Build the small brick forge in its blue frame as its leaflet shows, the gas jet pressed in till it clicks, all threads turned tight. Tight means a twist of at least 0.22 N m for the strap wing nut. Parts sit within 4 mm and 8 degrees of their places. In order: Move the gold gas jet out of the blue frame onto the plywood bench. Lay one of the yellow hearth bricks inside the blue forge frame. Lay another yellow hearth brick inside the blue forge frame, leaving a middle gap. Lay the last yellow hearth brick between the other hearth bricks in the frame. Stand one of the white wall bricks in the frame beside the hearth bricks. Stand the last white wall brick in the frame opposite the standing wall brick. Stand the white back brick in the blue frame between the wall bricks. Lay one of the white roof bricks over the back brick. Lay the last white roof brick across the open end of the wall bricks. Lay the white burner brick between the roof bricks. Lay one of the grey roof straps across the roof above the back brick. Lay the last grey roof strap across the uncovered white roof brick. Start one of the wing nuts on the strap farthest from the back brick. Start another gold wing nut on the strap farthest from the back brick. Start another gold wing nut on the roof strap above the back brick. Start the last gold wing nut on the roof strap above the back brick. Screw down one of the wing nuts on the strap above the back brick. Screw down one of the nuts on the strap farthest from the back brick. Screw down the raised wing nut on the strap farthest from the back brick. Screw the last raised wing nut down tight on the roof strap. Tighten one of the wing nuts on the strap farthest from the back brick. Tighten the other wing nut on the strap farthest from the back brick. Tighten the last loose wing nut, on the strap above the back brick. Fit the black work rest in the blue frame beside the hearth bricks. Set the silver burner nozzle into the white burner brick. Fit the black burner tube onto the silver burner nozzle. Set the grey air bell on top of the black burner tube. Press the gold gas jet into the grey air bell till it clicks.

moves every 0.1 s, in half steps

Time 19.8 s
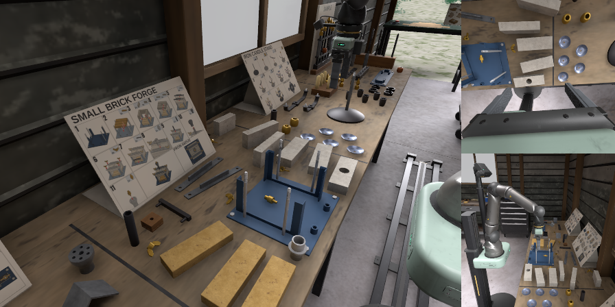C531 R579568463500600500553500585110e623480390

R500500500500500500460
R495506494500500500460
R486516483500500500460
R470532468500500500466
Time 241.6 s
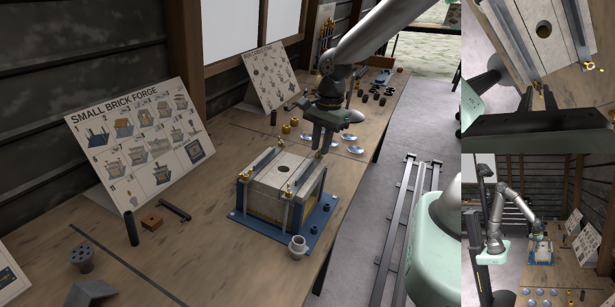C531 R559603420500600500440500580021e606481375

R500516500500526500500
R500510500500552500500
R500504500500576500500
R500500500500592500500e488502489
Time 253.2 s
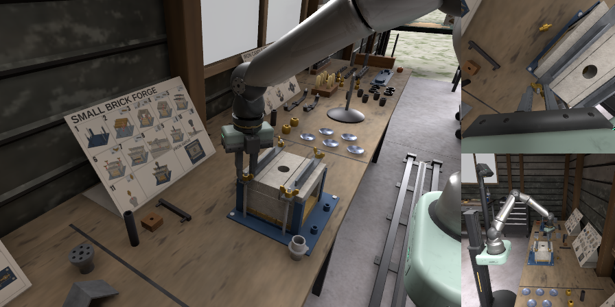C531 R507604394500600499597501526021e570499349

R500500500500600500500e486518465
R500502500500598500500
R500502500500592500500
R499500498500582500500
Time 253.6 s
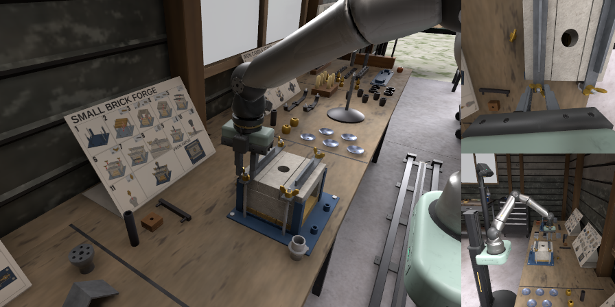C531 R507604394500600500585500448025e568502342

R499500498500564500500
R498500501498548501507
R498500501498530501500e494510487
R498500501500516500507
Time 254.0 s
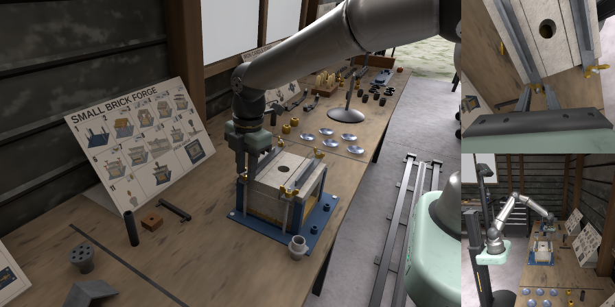C531 R507604394499600499565500424028e566505338

hold
R499500498501508502507
hold
hold
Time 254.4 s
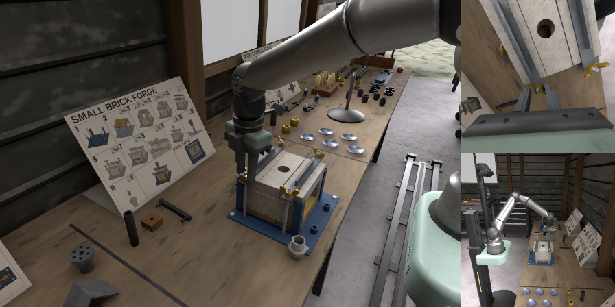C531 R507604394499600500563500422029e566505338

R499500498500494500510
R499498498500482500500
R501484502500482500500
R501470502500486500500
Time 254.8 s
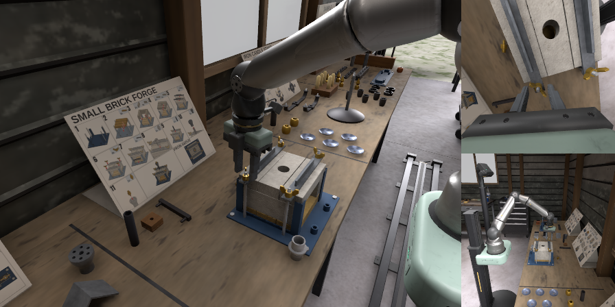C531 R507603394499600500570500429039e567504339

R500464500500490500500
R497464500500492500492
R487478503500484500500
R474498504500474500500
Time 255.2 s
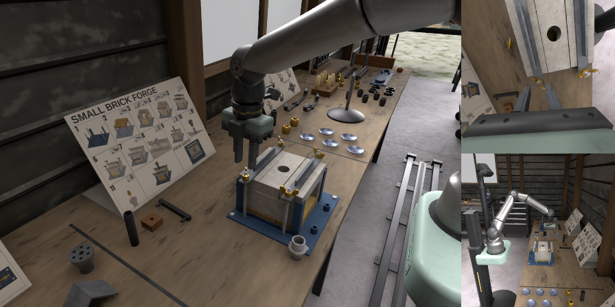C531 R507596394499600500575500434031e570501340

R460518506500462500500
R453528506500452500500
R448534508500450500500
R447536509500448500500
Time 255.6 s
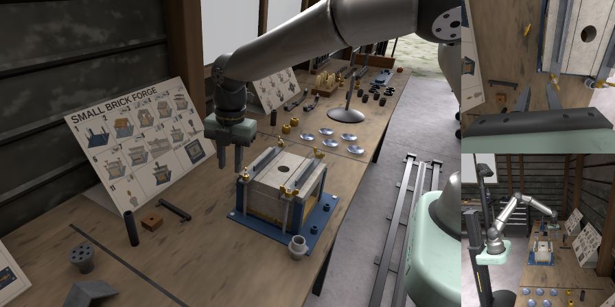C531 R496601395500600500594500465031e562506345

R446536507498448501500
R446536507500448503500e463538524
R448538508501448502500e463542521
R448538508500448500500e463542527
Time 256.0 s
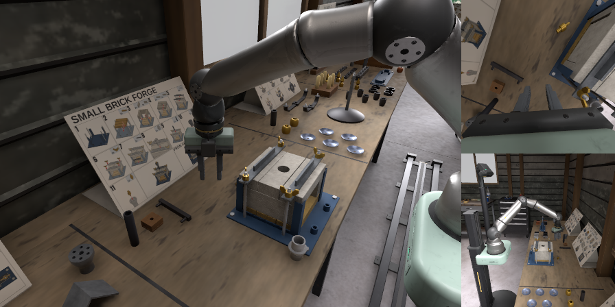C531 R484610397500600500600500505031e554515351

R447536509498448501500
R447536506500448503500
R447536506501448502500
R448536508500448500500
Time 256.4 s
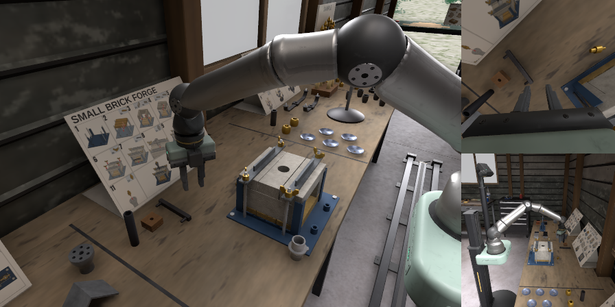C531 R472618398500600499590500544031e546525358

R448536508500448500500
R451534508501450502500
R460528506500460500500
R470520505498472501500
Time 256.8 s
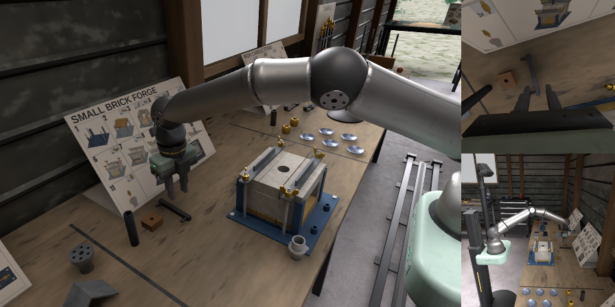C531 R463624400500600500570500572031e540537366

R481512503498484501500
R492506499501492502500
R496504501501496502500
hold
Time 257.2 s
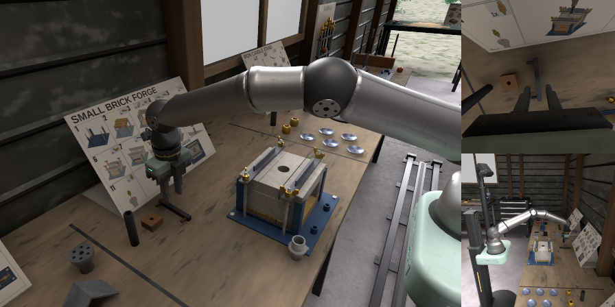C531 R459627400500600499561501579031e539540368

hold
hold
hold
R500516500
R500536500
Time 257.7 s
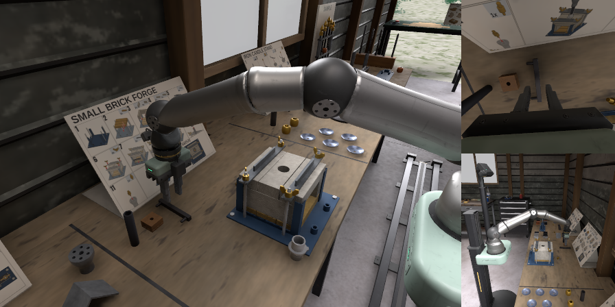C531 R459628401500600499561501579031e539541368

R500550500
R497550500502498499500
R499536498
R500522500
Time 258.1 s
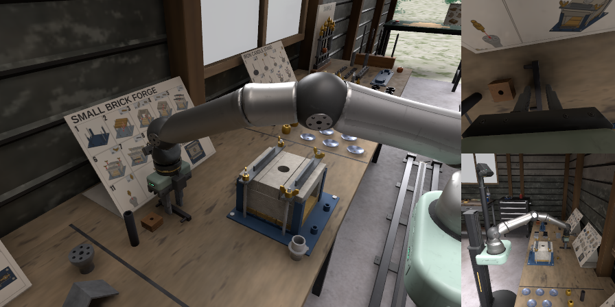C531 R459638400501600500560500580031e537547368

R500510500
hold
hold
R500498500500500500485
